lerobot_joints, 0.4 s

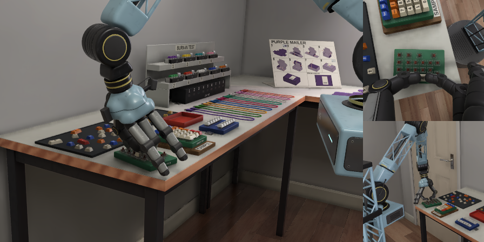R joints 16 40 32 116 -45 56 -101, 583 7 30, -19 -33 -92, -85 52 -1, 7, tips 0 -18 157, 30 110 168, 0 13 159, -30 110 168. Torso joints 454. Camera 286 900 340, 21 -95 -24, -97 -23 4
{"j1.pos": 15.7, "j2.pos": 40.2, "j3.pos": 31.7, "j4.pos": 115.8, "j5.pos": -45.5, "j6.pos": 55.8, "j7.pos": -100.9, "grip.pos": 5, "thumb_x.pos": 0.0, "thumb_y.pos": -17.5, "thumb_z.pos": 157.1, "index_x.pos": 30.3, "index_y.pos": 110.0, "index_z.pos": 168.4, "middle_x.pos": 0.0, "middle_y.pos": 12.7, "middle_z.pos": 159.2, "ring_x.pos": -30.3, "ring_y.pos": 109.6, "ring_z.pos": 168.0, "t1.pos": 454.4}

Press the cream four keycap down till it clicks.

{"j1.pos": 15.7, "j2.pos": 39.8, "j3.pos": 32.0, "j4.pos": 115.5, "j5.pos": -44.9, "j6.pos": 56.4, "j7.pos": -101.2, "grip.pos": 2, "thumb_x.pos": 0.0, "thumb_y.pos": -15.9, "thumb_z.pos": 157.8, "index_x.pos": 30.3, "index_y.pos": 125.0, "index_z.pos": 156.4, "middle_x.pos": 0.0, "middle_y.pos": 11.0, "middle_z.pos": 160.1, "ring_x.pos": -30.3, "ring_y.pos": 124.6, "ring_z.pos": 157.0, "t1.pos": 454.4}
